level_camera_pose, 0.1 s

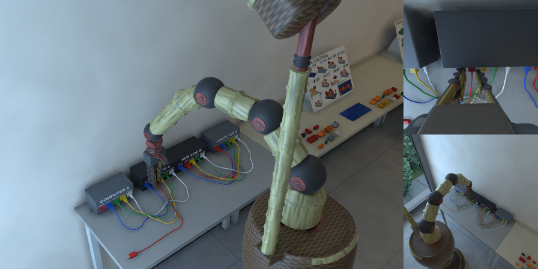R -175 1359 1429, 0 100 1, 75 0 67, 25. Base. Camera 1423, 2 61 79, 100 -3 0
R456840607500600501575500567025 B500500500

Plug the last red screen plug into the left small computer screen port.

R455835599500600501565500576025
